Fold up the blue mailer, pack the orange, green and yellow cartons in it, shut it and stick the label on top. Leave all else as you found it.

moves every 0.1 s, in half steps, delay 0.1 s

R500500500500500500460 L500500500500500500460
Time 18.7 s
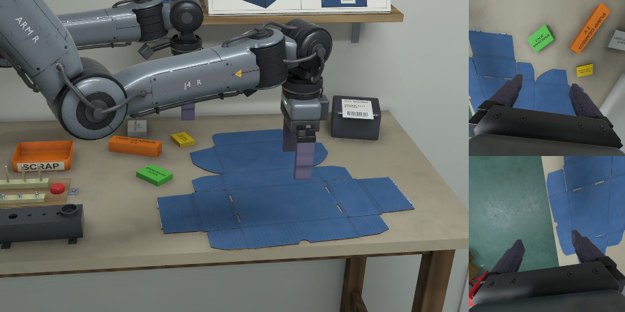C528 R529637502500600500489500599094e449589460 L475648584500600500489500599094e389599556

R477508484500496500460 L491504491500502500460
R444520459500490500460 L481510478500506500460
R418530440500484500500 L470516467500508500500
R415532438500482500460 L469516466500510500500
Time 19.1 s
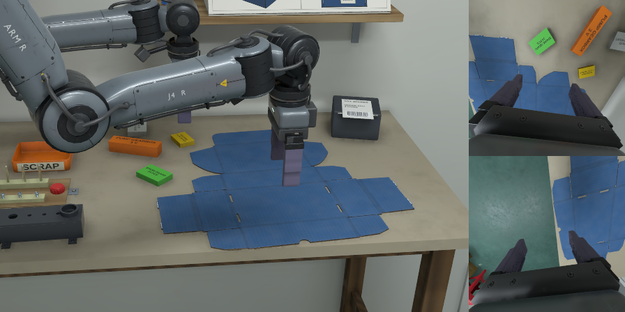C528 R521640496500600500484500599077e443593456 L473649580500600500492500600086e387599556

R418530440500478500460 L473514468500512500460
R418530440498472501460 L473514468500514500460
R418530440499466503460 L472516467500518500460
R418530440501460502500 L472516467500520500465
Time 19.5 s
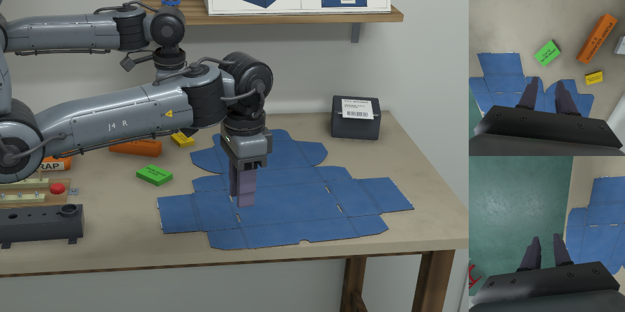C528 R502646483500600500465500594020e423599447 L466653573500600500501500600028e379598556

R418530440500456500500 L473516468498520501500
R418530440500454500500 L471516469498522501500
R418530440500454500500 L472514467500522500500
R418530440500454500500 L472514467500522500500
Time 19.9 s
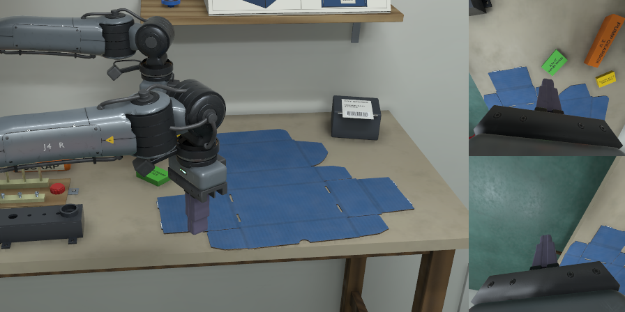C528 R484653470500600501436500577000e402600440 L460656566500600500518500598000e372596557

R418530440498454501500 L473514468500524500500
R420528440498454501500 L473514468500524500500
R441520457500466500500 L479512477500518500500
R472510482500486500500 L491506489
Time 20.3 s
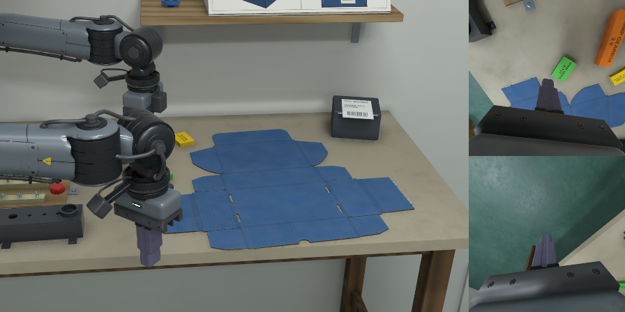C528 R466659457500600500414500551000e383595434 L454659559500600500535500594000e366594562

hold
hold
hold
R500496500 L498496501
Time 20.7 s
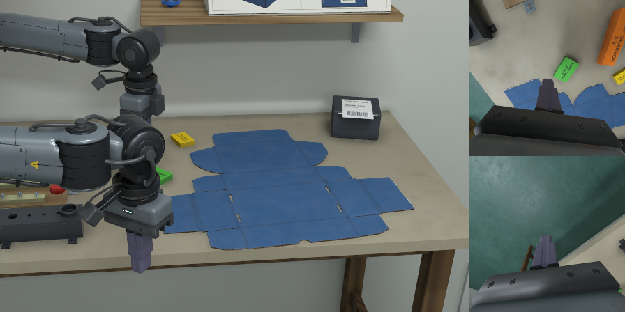C528 R465660456500600500412500548000e380593433 L454660558500600500536500593000e365593563

R501482502e501484506 L500482500e499482498
R501466502e502466504 L500466500e499466498
R502454499500500500500e500458504 L500454500e500458496
R500452500e497458508 L500452500e500458496
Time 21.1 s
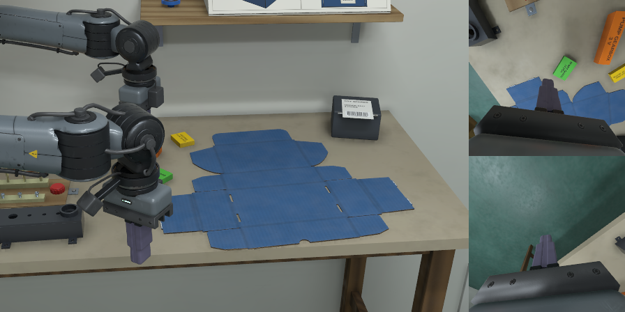C528 R465654456500600500412500548000e380590434 L453654559500600500536500593000e365590562

R500454500e498458505 L500454500e499458498
R500460500e500458500 L500460500e500458500
R500460500e499458498 L500460500e500458500
R500458500e500458500 L500458500e500458500
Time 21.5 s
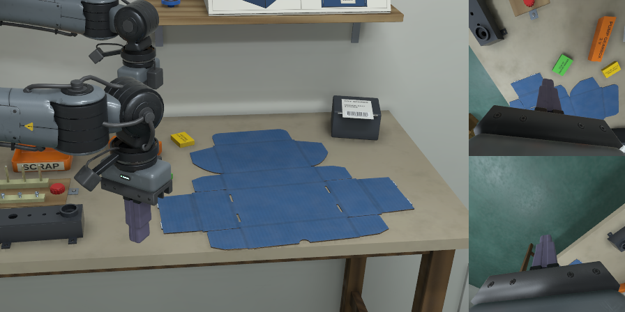C528 R465644456500600500412500548000e379581435 L453644558500600500536500593000e365581562

R500464500e500458496 L500464500e499458503
R500478500e502466490 L500478500e501466506
Re502484495 Le502484504
hold
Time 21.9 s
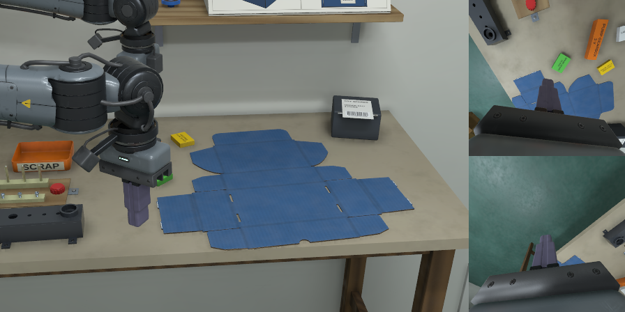C528 R465638456500600500412500548000e380572434 L453638558500600500536500593000e365572562

hold
hold
hold
B500499501
B502497505
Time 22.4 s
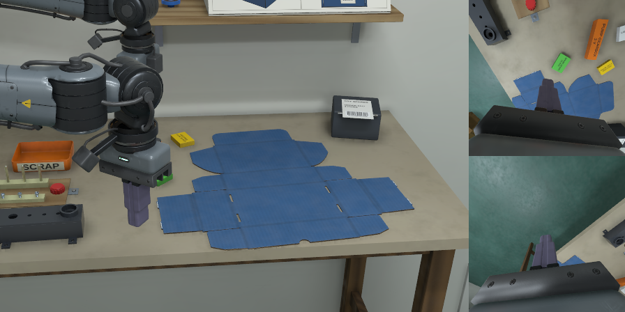C528 R465638456500600500412500548000e380572434 L453638559500600500536500593000e365572562

B505494512
B508490519
B511487525
B514484531
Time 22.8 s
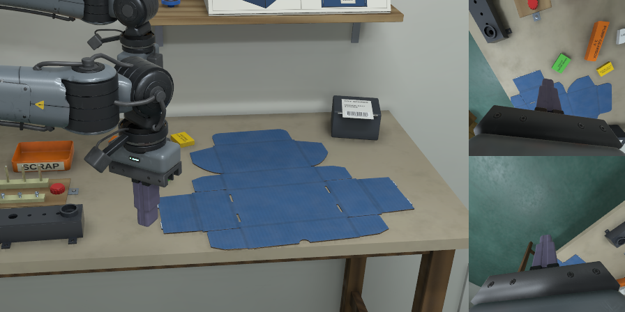C528 R470638456500600500410500544000e384572431 L454638558500600500532500595000e365572559

B516480537
B519477543
B521475548
B524472553
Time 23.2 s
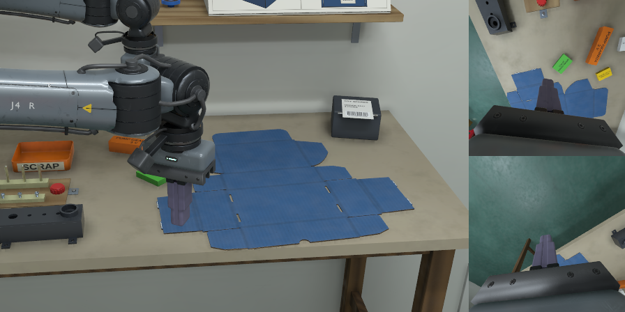C528 R483638457500600500406500533000e400572423 L455638557500600500520500598000e367572548

B526470558
B528468563
B530466567
B532463571
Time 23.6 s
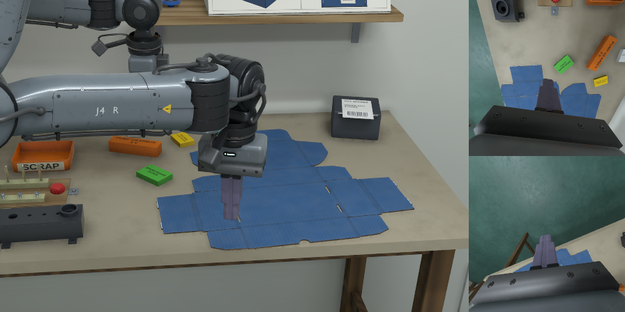C528 R503638462500600500401500515000e427572414 L457638555500600500502500600000e372572531

B534462574
B535461577
R501500502 B536460580
B537459581
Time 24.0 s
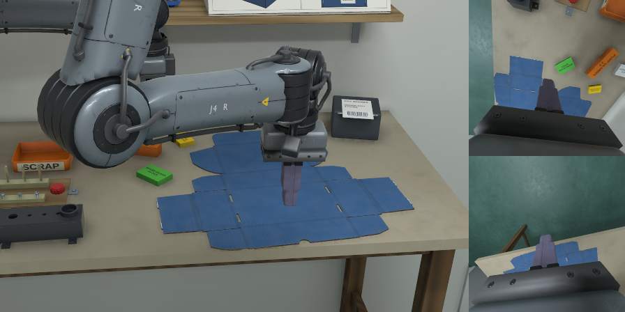C528 R526638474500600500400500492000e462572409 L461638554500600500479500598000e382572511

B538458583
B538458583
B538458584
B538457584
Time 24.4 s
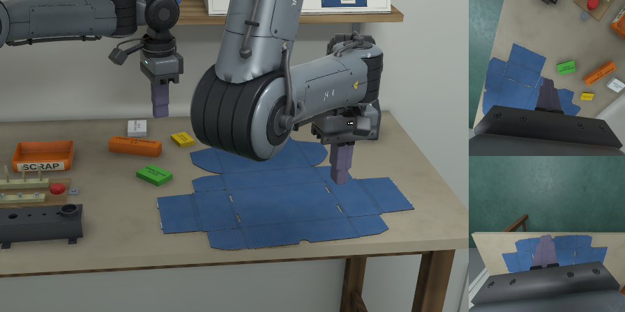C528 R548638492500600500405500467000e502572413 L464638553500600500455500589000e399572492

B538458583
B538459581
B537459580
B535460578
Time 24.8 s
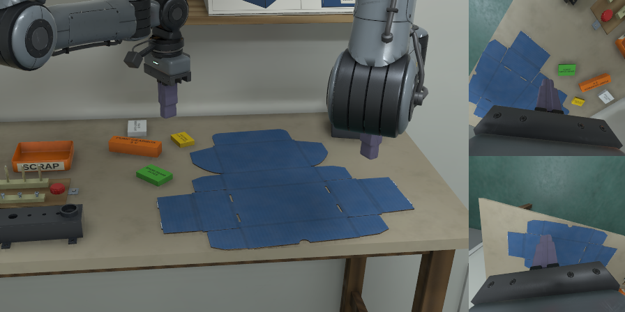C528 R564638516500600500417500445000e540572428 L468638553500600500434500575000e421572478

B534462575
B533463573
B531465569
B529467564
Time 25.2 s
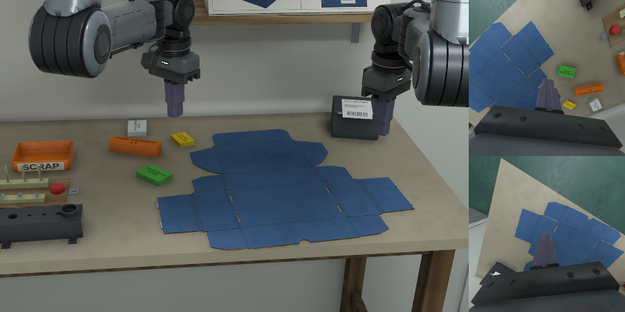C528 R574638540500600500431500427000e571572449 L472638554500600500419500558000e443572470

B527469560
B524472555
B522474550
B520477545
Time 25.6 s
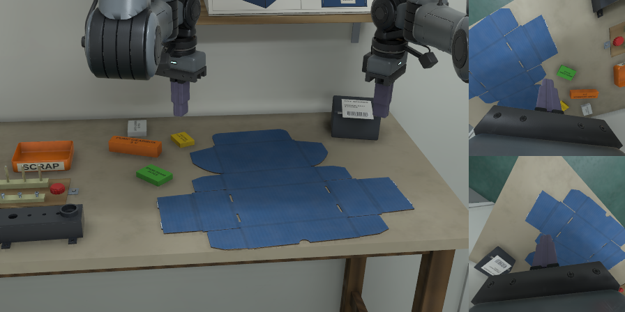C528 R577638559500600500446500416000e591572471 L474638556500600500410500543000e461572468

B517479540
B514482533
B511486527
B509489521
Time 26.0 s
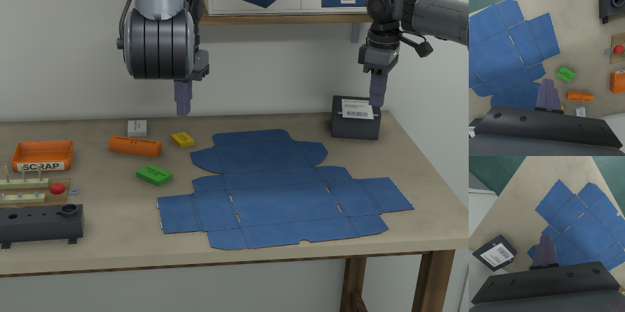C528 R578638572500600500456500410000e602572487 L476638557500600500405500532000e474572468

B506493514
B503496508
hold
hold
